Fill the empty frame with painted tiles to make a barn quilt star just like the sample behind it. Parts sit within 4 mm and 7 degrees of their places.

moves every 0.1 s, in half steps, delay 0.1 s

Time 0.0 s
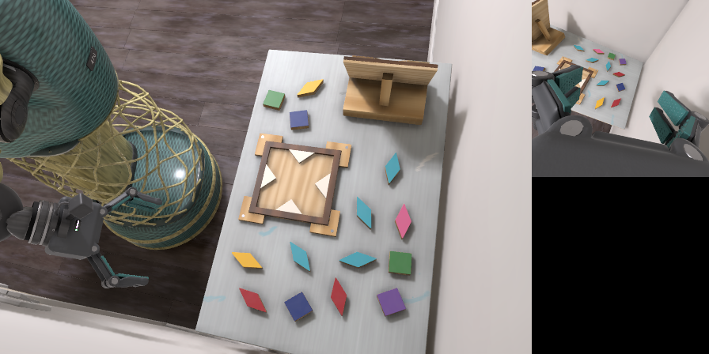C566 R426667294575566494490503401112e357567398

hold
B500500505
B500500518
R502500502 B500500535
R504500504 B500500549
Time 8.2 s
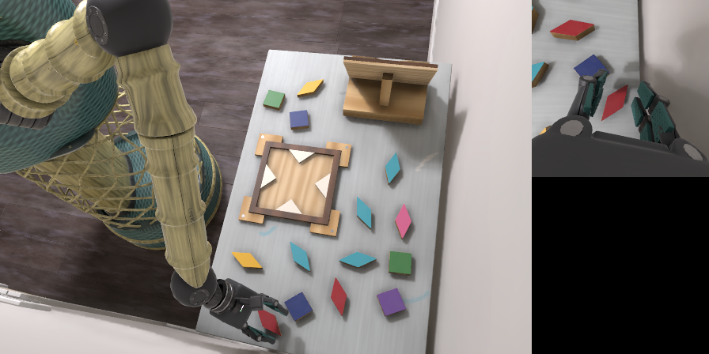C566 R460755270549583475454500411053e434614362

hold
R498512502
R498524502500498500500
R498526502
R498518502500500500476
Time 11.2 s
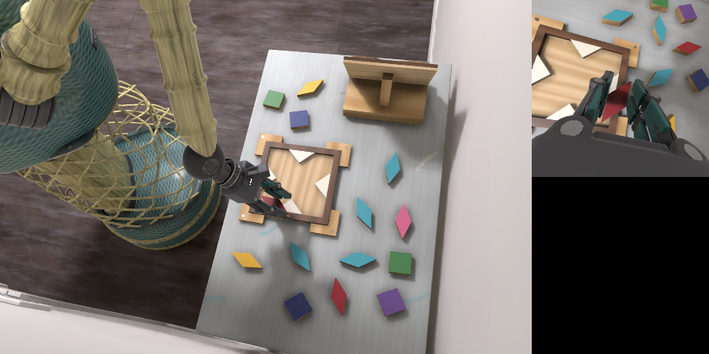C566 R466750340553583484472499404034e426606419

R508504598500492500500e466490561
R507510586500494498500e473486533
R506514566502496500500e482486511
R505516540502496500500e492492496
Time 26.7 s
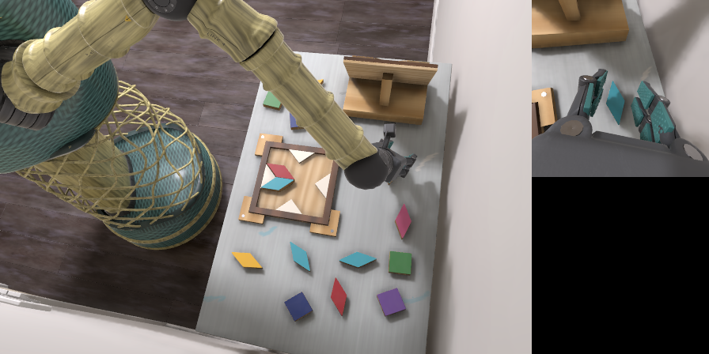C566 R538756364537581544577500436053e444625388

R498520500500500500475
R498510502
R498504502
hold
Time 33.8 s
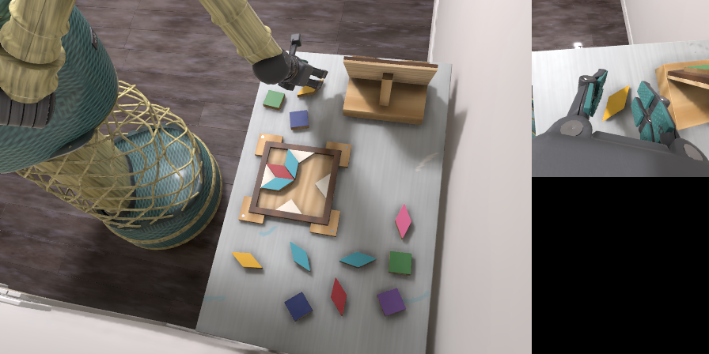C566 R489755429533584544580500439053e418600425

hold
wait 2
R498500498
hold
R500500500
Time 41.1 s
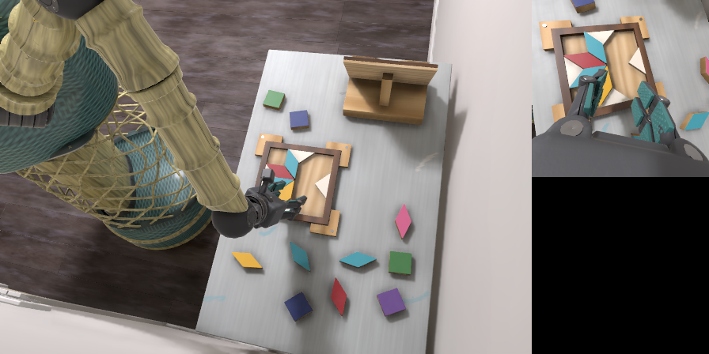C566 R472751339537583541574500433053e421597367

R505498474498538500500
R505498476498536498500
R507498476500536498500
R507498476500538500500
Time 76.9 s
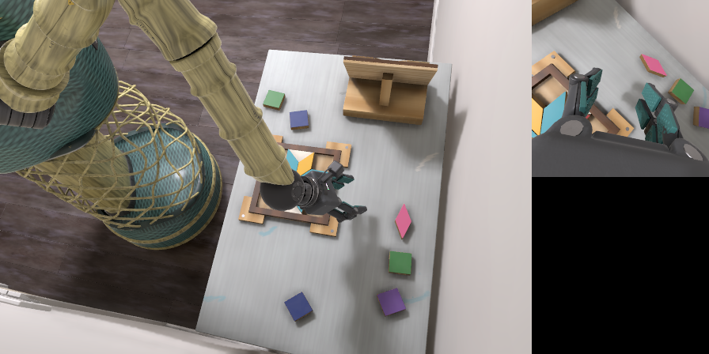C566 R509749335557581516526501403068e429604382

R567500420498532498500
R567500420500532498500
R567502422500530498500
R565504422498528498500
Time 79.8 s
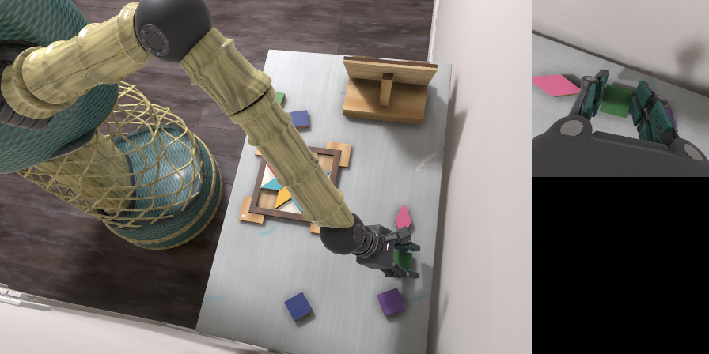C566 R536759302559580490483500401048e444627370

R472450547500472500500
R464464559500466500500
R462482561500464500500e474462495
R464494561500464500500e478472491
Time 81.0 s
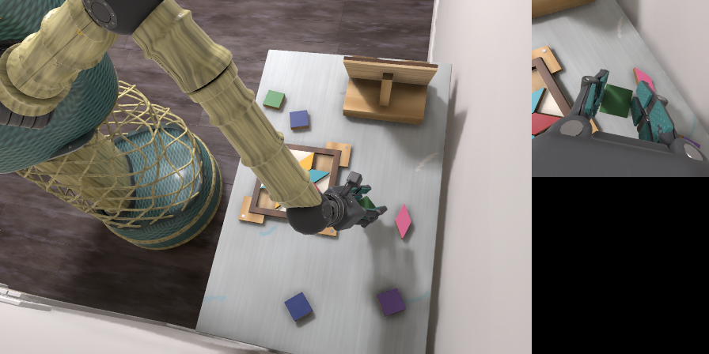C566 R517749334551580532553500415048e433610370

R468500555500464500500
R468500553500462500500
R466500553502462502500
R464500555502464502500
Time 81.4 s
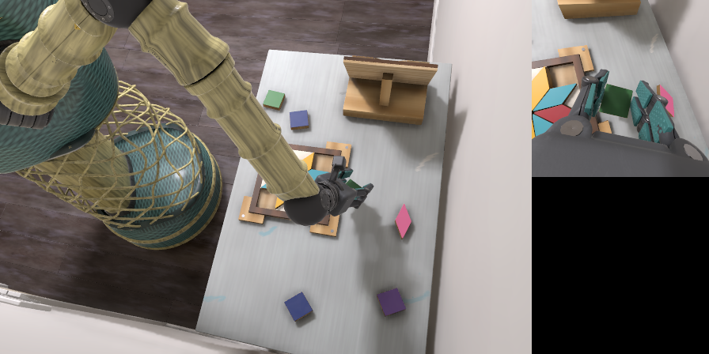C566 R510749346541580544574499433048e432608372

R464500557500464500500
R462500561500462500500e495494514
R462502565500464502500e497494516
R462508563500466502500e499496522
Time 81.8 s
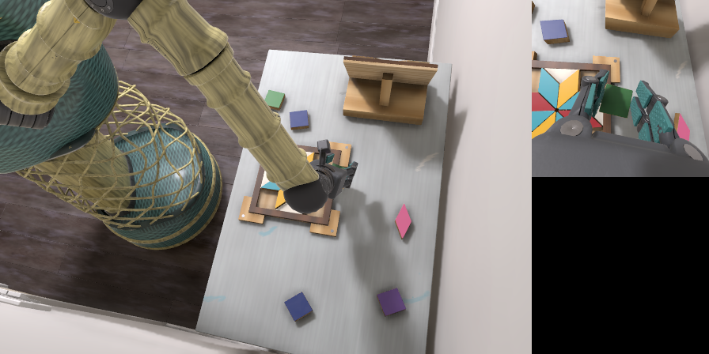C566 R502749358527580554590499456048e431607375

R464514559500470500500e503502522
R475516539502480500500
R487514522502490500500
R494510508
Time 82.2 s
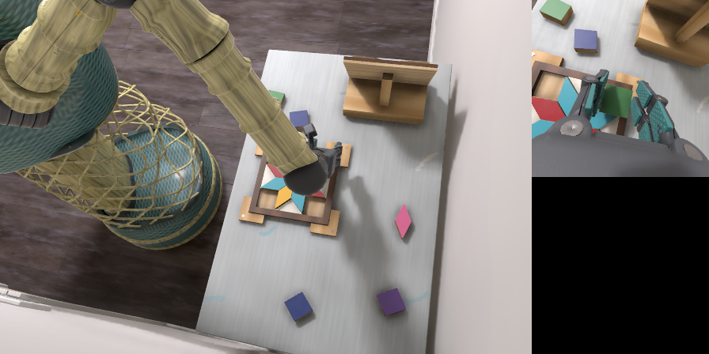C566 R495752370515580558597500476048e431607379

R498506502
hold
hold
hold
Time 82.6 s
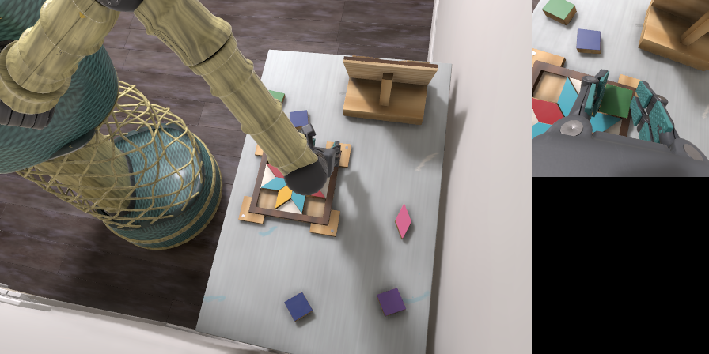C566 R494753371514580559597500477048e432608379

R498500500
R498504500
R498508498
R498510500
R498510500
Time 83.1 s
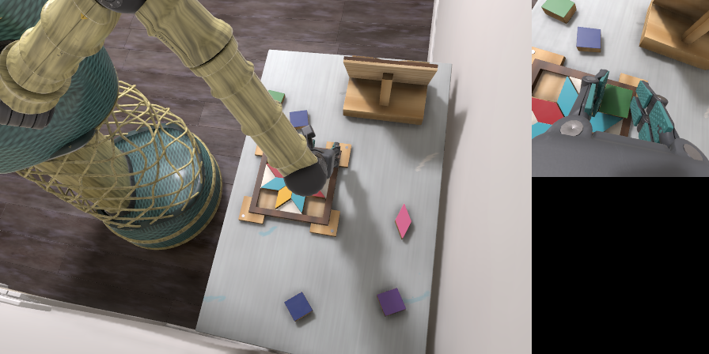C566 R494755370514580559597500477048e432608378

R496508500
R494506500
R496508500
R500506500
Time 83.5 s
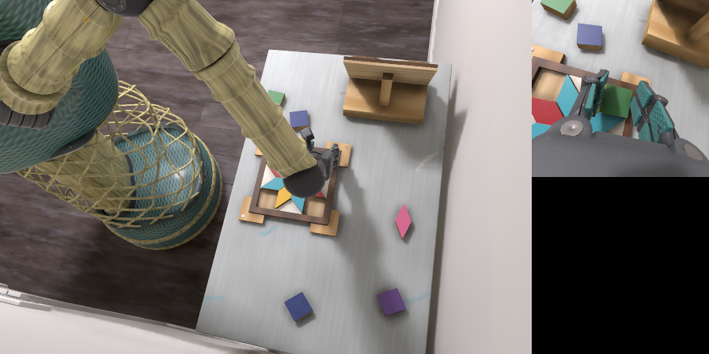C566 R493757370514580559597500477048e433609378

R500504500
R500500502
hold
hold
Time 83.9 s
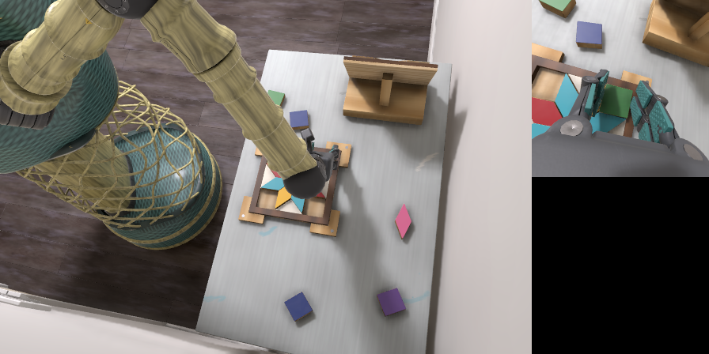C566 R493758370514580559597500477048e434610377

R500500500
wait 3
R500498502500500500510
R500498502500500500507
hold
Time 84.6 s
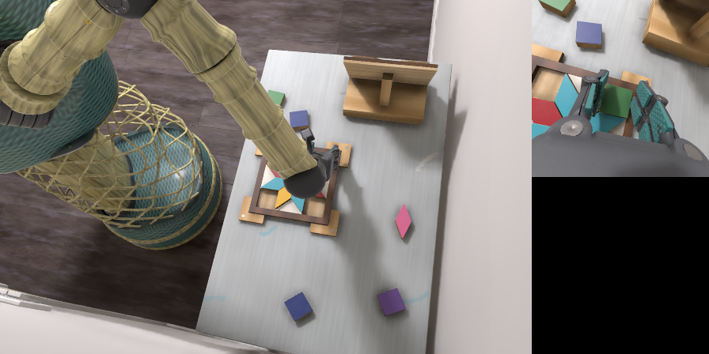C566 R493758370514580559597500477049e434610377

hold
R498492500
R498476502
R489464518498502500500
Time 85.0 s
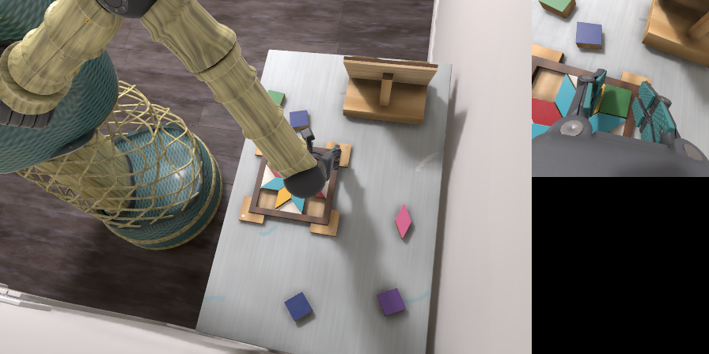C566 R493757370514580559597500477056e433610377

R472462547496504502500
R461470571496504502512
R453484580496506500500
R451496584496506500500
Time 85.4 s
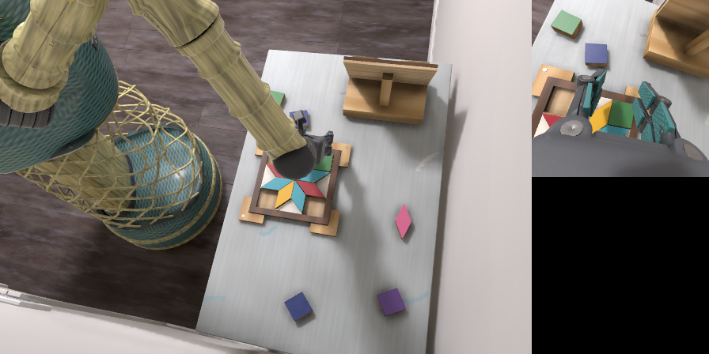C566 R488750379515581557597500475060e427602386

R451502584496506502500
R451502586496506502500
R449502586496506502500
R451502584496506502500
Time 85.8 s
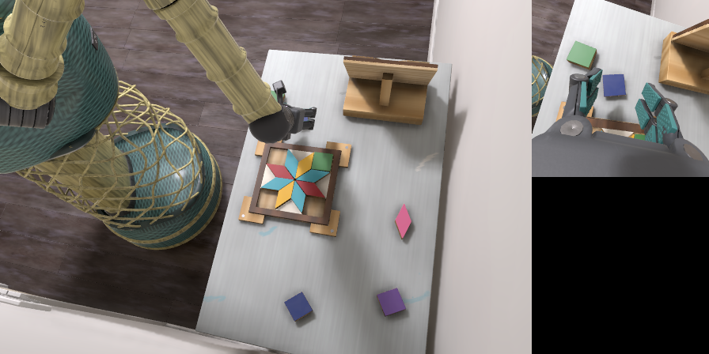C566 R478750398518583553595499470068e420595398

R451504584498506502500
R455510578498506502500
R462516567498504502500
R472520547498502502500
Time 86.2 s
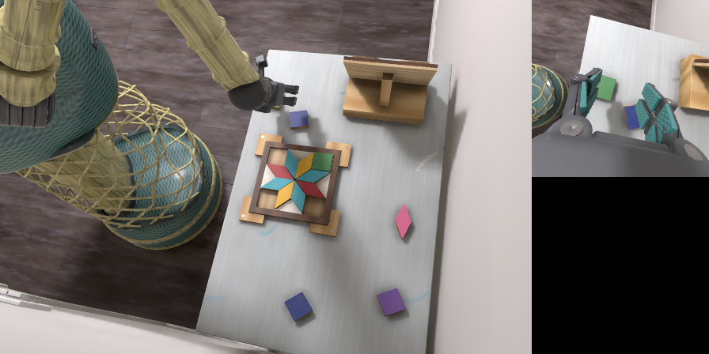C566 R467751416519584550594499465068e414591410

R485520525
R494514510
R498506502
hold
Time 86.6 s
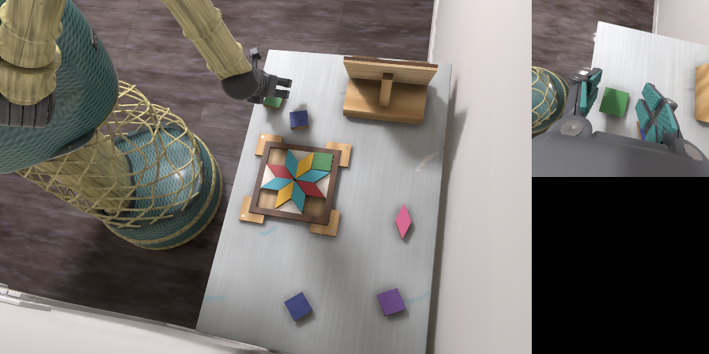C566 R463755423519585549593500464068e414593415

hold
hold
R500502500
hold
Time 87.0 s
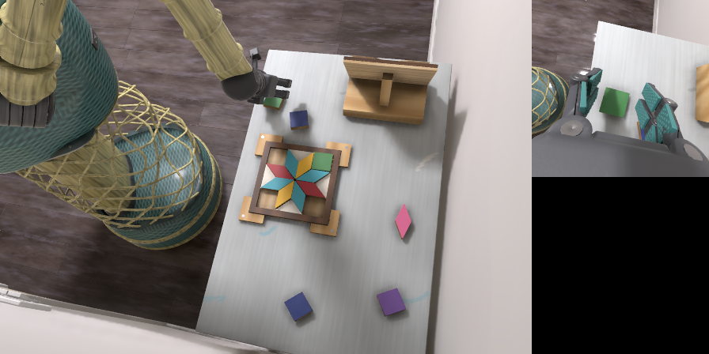C566 R463755423519585549593500464068e414593415

hold
hold
R498512498
R496524496500502500500
R498524496
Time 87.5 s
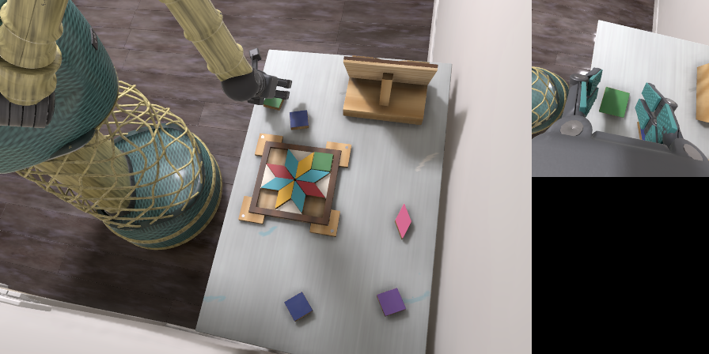C566 R463757423519585549593500464067e415594414

R498516498500500500489
R498508500
R500504502500500500481
hold
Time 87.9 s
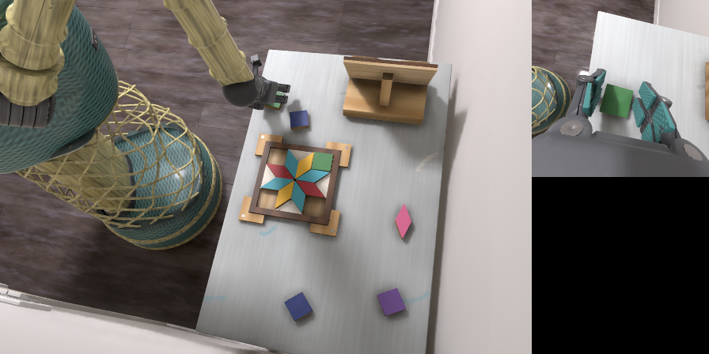C566 R462761422519585549593500464056e419597414

R500500502
hold
hold
R500500500500500500490
hold
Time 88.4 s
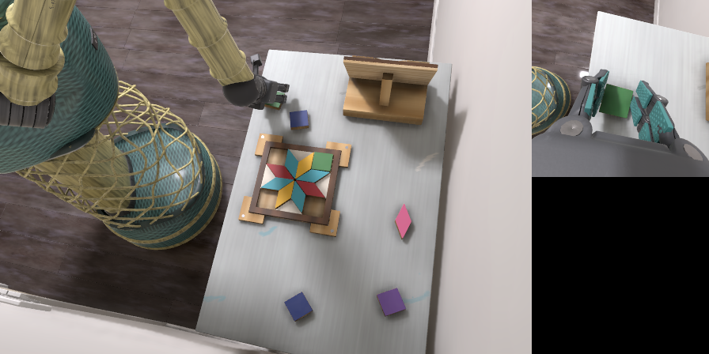C566 R463761422519585549593500463049e419597414

R500496500
R500482500500502500500
R500466496500506500500
R497454472500518500500
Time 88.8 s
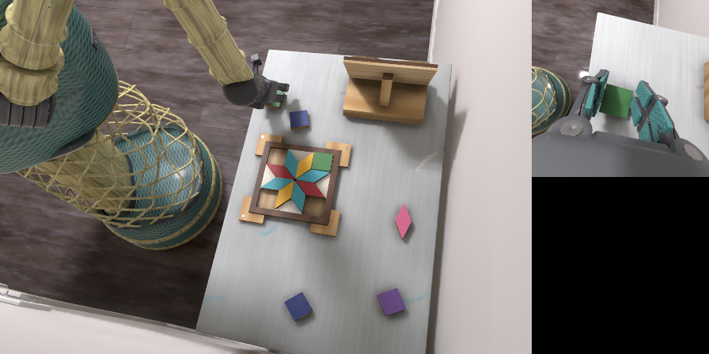C566 R463759422520585549593500463048e417596414

R496452446500528500500
R499466430500534500500
R497484426500536500500
R499496430500538500500
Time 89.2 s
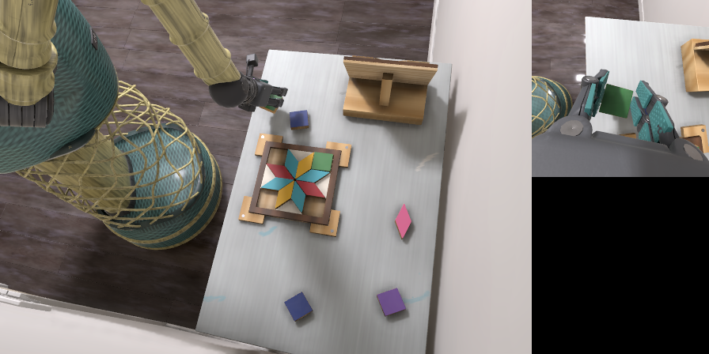C566 R462750412528585544584500446048e410588410

R498498434500538500500
R496498436498536500500
R496500438498536500500e500498492
R498500438500538500500
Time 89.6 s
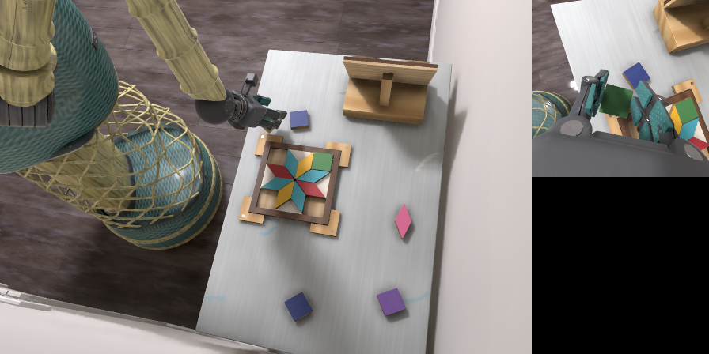C566 R462749397540585535566500425048e409587406

R498500438500538500500
R498500438498536500500
R496498440498536500500
R496498440498538500500e502504502
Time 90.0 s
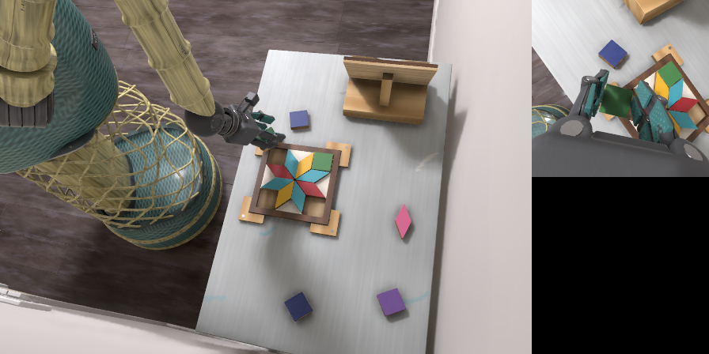C566 R461749383548585523542501409048e410587405

R496500438498538500500
R496500436500536500500
R496500434500536500500
R497502430498538500500
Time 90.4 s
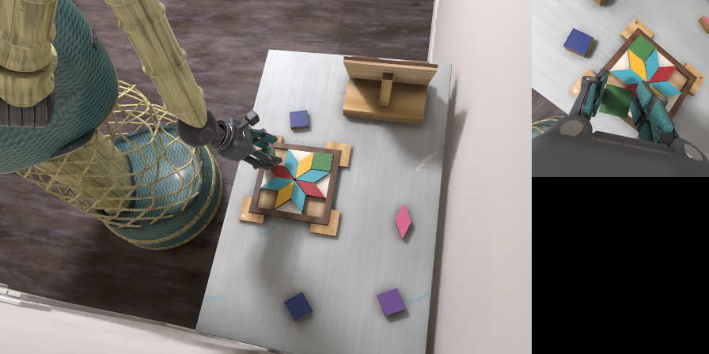C566 R460749369552585508515501401048e411588404

R497502424498538500500e514510493
R497506426498534500500e517512481
R497512430500530500500
R498518452500520500500
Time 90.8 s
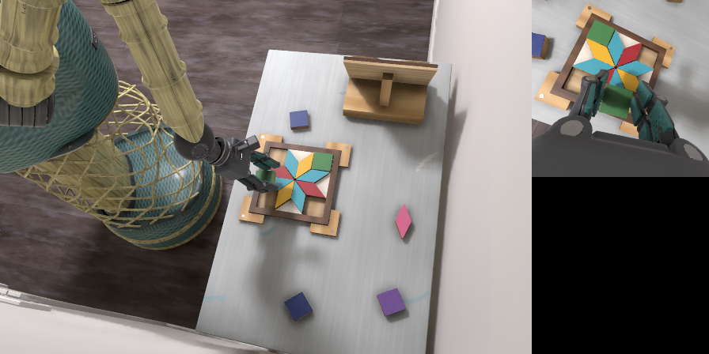C566 R459750352552585494487500401048e414590400

R499518476498510500500
R500510492
R500502500
hold
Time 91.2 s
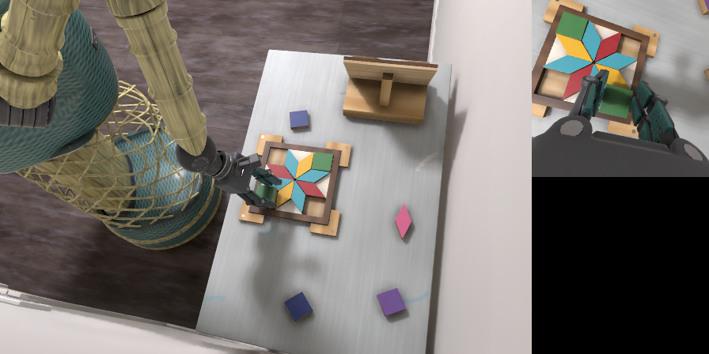C566 R459753345551585488477500403048e418594399

hold
hold
R500502500
R498504498
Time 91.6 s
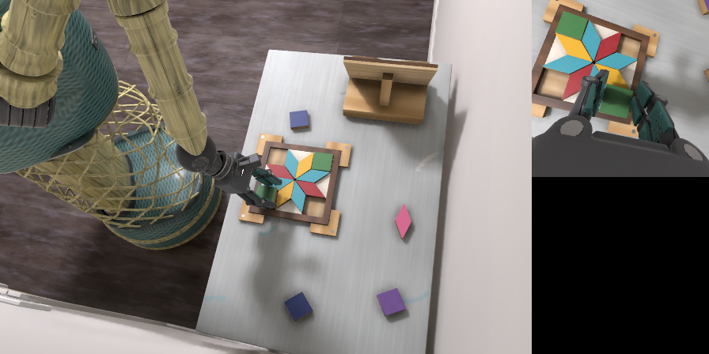C566 R459753345551585488478500403048e419594399

R496506498
R496508498
R500510500
R504510502
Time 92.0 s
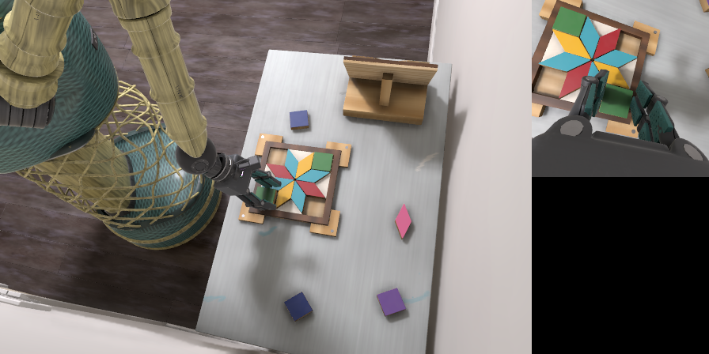C566 R458755345551585488478500403048e420595399

R504508504
R502508504
R500506502
R500504500
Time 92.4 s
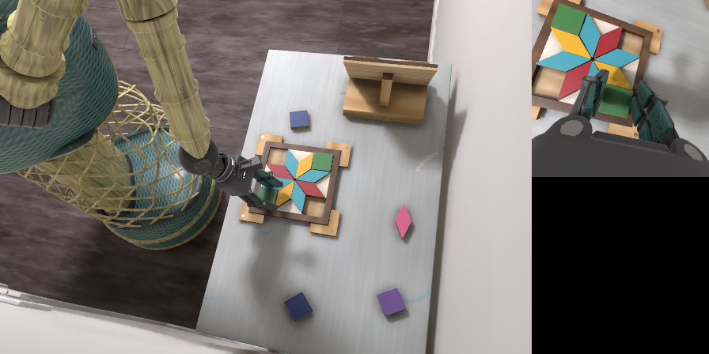C566 R459757345551585488478500403048e422598400

R500502500
hold
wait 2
R500500500500500500510
R500500500500500500507
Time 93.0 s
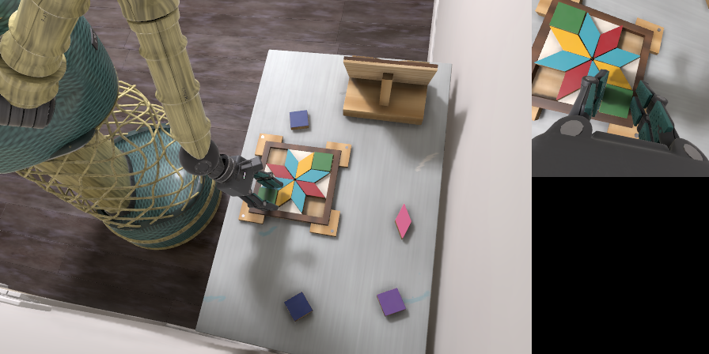C566 R459758345551585488478500403048e423598400

hold
hold
R498490500500502500500
R500476498
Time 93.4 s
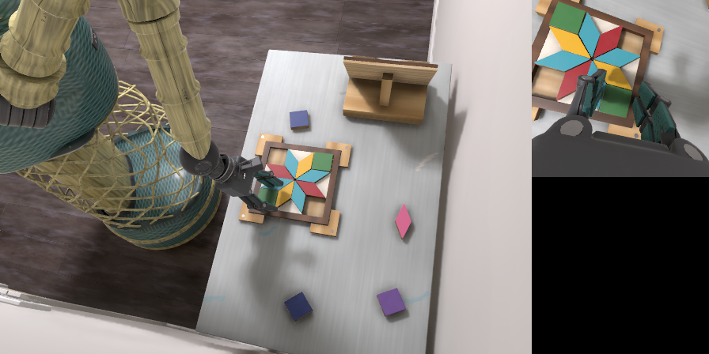C566 R459758345551585488478500403056e423598400

R505464480500508500500
R512462448500516498500e469466459
R519472423500524498512e482478447
R523488409500530498500e500498452
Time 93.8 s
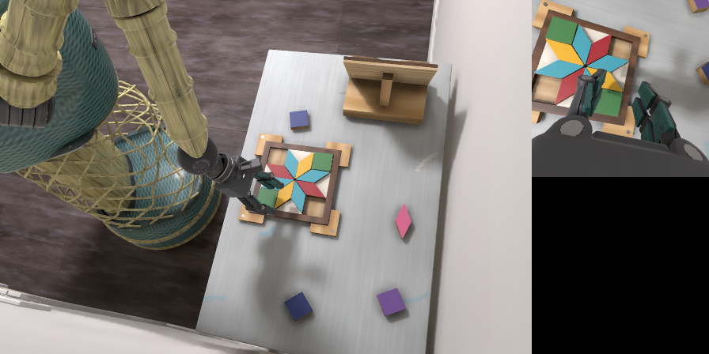C566 R461751340551584484471500404056e417592396

R526496405498534498500e513510462
R523498409498536498500
R521500411498536498500
R521500415498534498500
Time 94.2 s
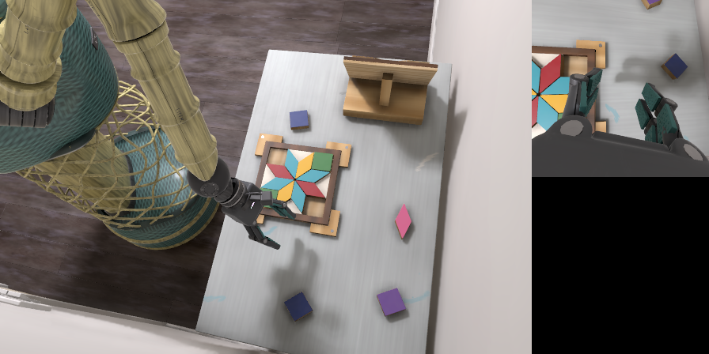C566 R466750319547584472448501414068e419593385

R521500415496534498500
R521500413496536498500
R521502409496536498500
R522504405496534500500
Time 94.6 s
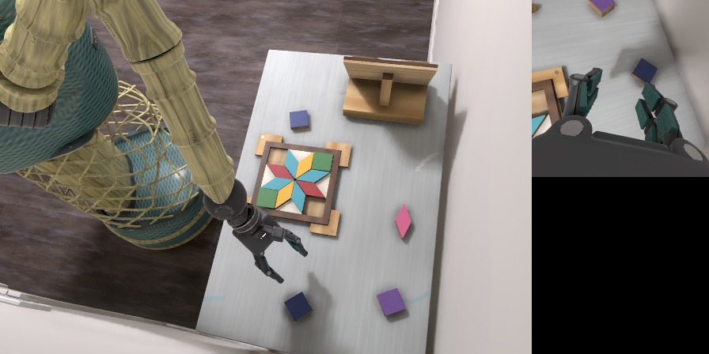C566 R471750300539583460428501431067e424598380

R523510411498530500500
R519516425498524498500
R512518446498516498500
R507518472498510500500
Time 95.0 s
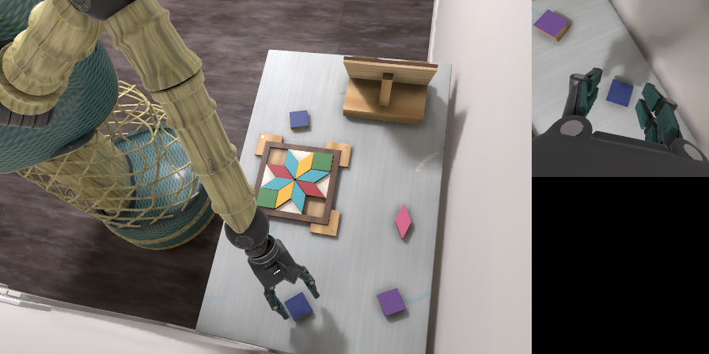C566 R475752280529582452414500449068e429605371

R502514490
hold
hold
R500500502
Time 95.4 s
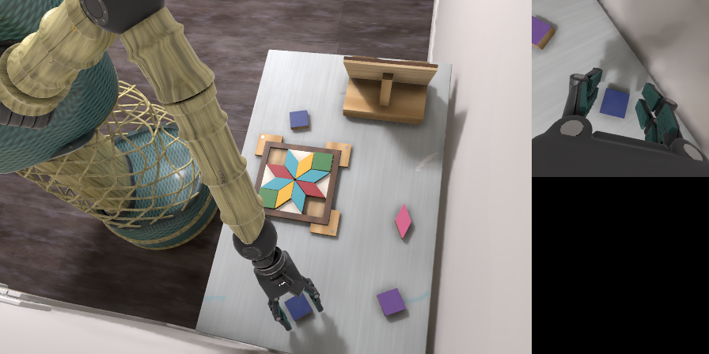C566 R476755276527582450412500453068e432609370

hold
hold
hold
hold
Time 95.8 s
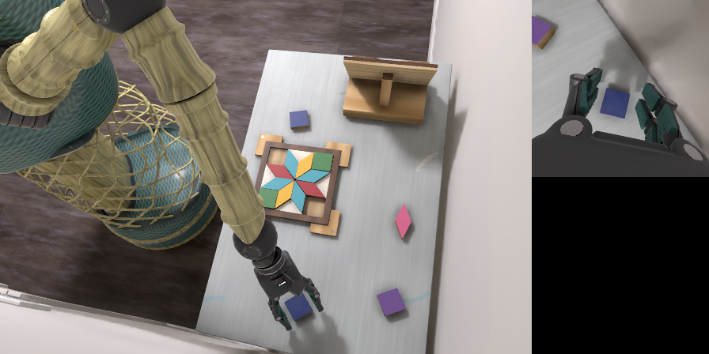C566 R476755276527582450412500452068e432610370

R496510504
R496522506
R498522504
R498514502498500500489e510514502
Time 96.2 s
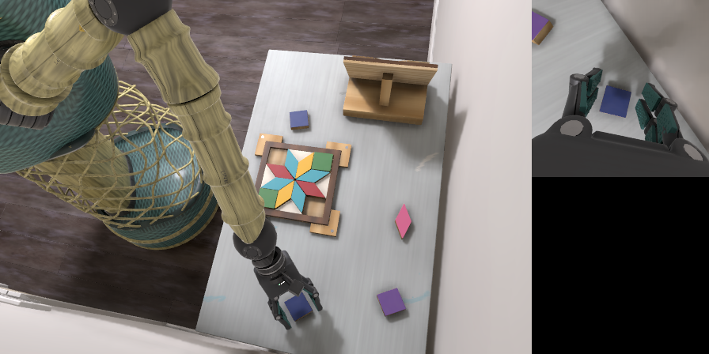C566 R476759277527582450412500452068e434612371

R498508502e506508500
R500502500500500500476e504504500
Re500502498
hold
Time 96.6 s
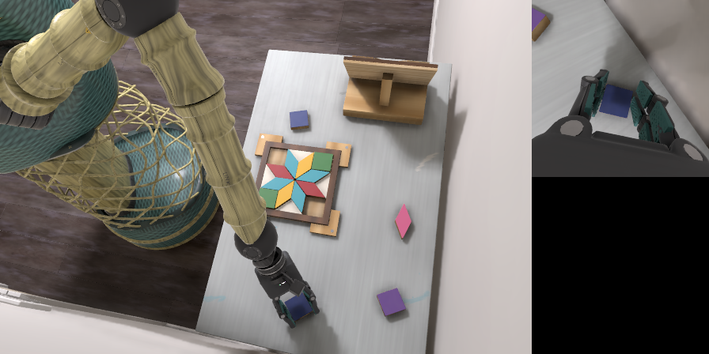C566 R476760277527582449412500452049e436614371

hold
hold
R500484500500500500490
R500466504500498500500
